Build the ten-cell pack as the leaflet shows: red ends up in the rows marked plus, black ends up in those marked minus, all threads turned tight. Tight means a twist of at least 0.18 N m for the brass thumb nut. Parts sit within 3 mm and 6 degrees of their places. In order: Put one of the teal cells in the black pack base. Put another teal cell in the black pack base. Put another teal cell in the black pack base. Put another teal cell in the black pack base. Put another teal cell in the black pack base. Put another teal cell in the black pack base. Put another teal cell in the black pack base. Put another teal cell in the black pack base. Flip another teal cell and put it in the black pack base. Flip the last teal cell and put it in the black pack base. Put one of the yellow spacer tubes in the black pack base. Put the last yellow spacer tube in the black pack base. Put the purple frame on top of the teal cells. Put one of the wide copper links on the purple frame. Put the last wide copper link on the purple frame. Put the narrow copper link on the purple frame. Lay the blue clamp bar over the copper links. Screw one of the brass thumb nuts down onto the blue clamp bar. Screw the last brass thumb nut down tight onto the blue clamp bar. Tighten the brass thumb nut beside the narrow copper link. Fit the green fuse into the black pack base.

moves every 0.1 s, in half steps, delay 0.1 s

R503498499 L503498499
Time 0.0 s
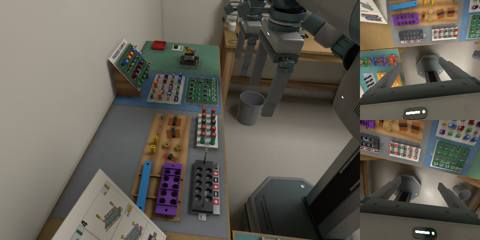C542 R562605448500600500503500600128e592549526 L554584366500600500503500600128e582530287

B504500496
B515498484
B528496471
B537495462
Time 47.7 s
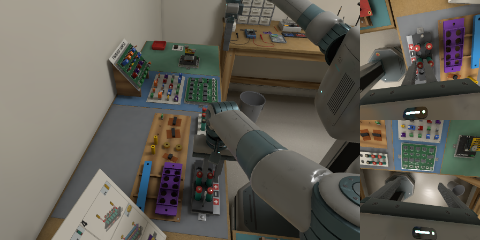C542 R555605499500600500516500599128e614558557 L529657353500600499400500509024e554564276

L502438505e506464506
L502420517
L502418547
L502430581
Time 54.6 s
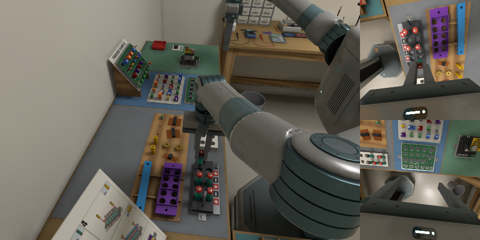C542 R555605499500600500516500599128e614558557 L522648367500600500400500509017e547559288

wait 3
L502498501
hold
hold
L503506499
L501516498
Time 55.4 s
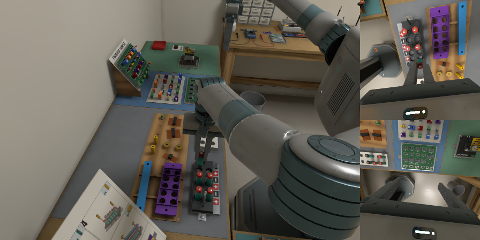C542 R555605499500600500516500599128e614558557 L522648367500600500400500509017e547559288

L502530496500502500500
L501538498
L501540498
L501534498e493516505
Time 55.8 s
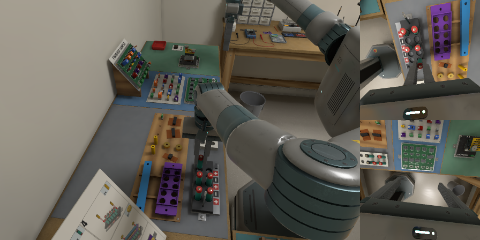C542 R555605499500600500516500599128e614558557 L522654367500600500401500510017e546563289

L503522499e494508506
hold
hold
hold
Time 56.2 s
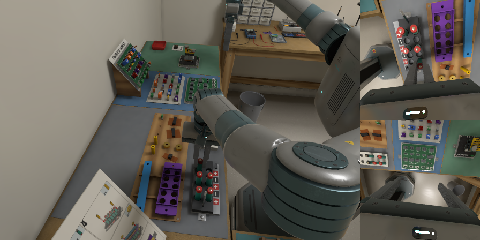C542 R555605499500600500516500599128e614558557 L522657367500600500401500510017e545563289

L502500501500500500510
L502500501500500500507
hold
hold
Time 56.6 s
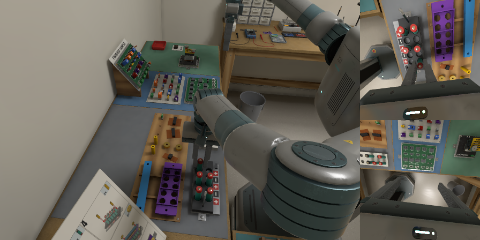C542 R555605499500600500516500599128e614558557 L522657367500600500401500510024e545563289

hold
hold
hold
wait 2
L503482499
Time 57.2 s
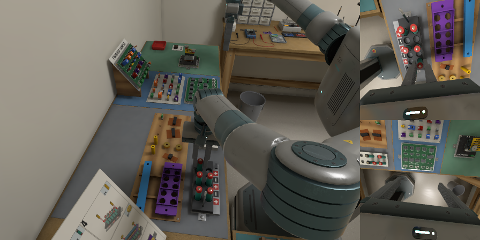C542 R555605499500600500516500599128e614558557 L522657367500600500401500510024e545563289

L503462499
L502434501
L505416507
L512408536
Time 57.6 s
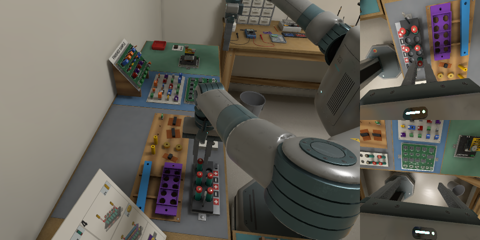C542 R555605499500600500516500599128e614558557 L522651367500600500401500510024e546561289

L523416567e486446556
L531444599e469454588
L537476620e458468607
L541498631e453484620
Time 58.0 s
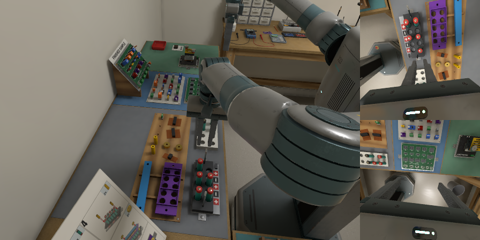C542 R555605499500600500516500599128e614558557 L526638381500600500401500510024e543552300

L541510634e456492628
L542512632e461498631
L542512632e467500632
L542512632e473504633
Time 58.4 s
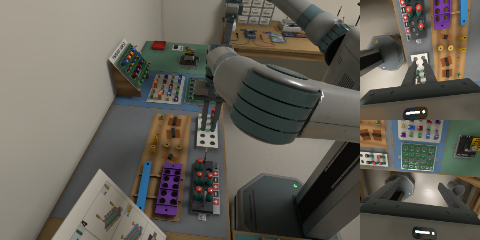C542 R555605499500600500516500599128e614558557 L532640402500600499401500510024e536550321

L541514631e480508634
L539524621e484516626
L534534605e489522610
L525540575
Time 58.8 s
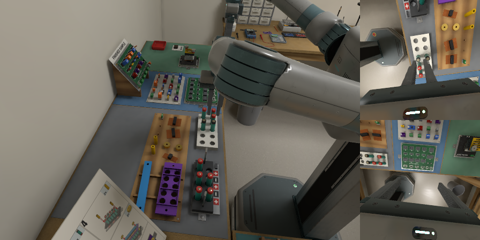C542 R555605499500600500516500599128e614558557 L538644423500600499400500510024e533552342

L516542543
L508530518
hold
L502504501
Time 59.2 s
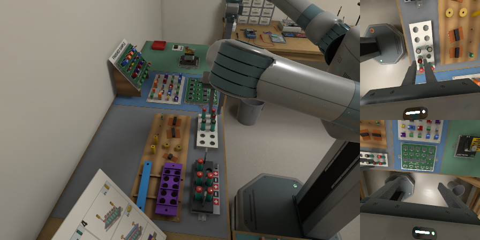C542 R555605499500600500516500599128e614558557 L540649429500600499400500510024e533555348

hold
hold
L502516496500500500504
L502532496
L502544496
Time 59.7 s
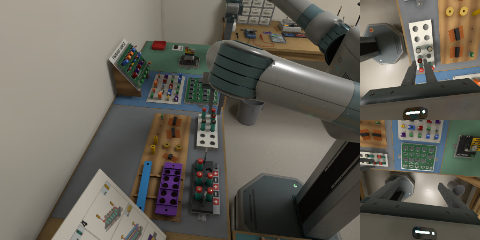C542 R555605499500600500516500599128e614558557 L540651429500600500401500510028e532557349

L500544496
L502532496
hold
hold
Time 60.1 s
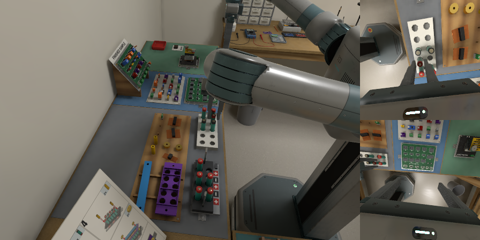C542 R555605499500600500516500599128e614558557 L540657429500600500400500510028e531560349

hold
L501498498
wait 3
L502498496
L500498496
hold
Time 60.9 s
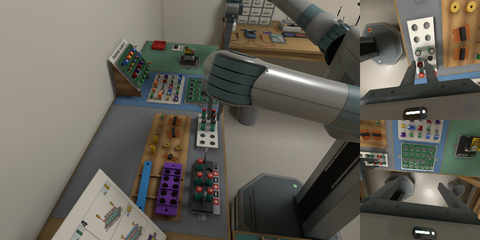C542 R555605499500600500516500599128e614558557 L540658429500600500401500510028e531560349

hold
hold
L501498498500498500480
hold
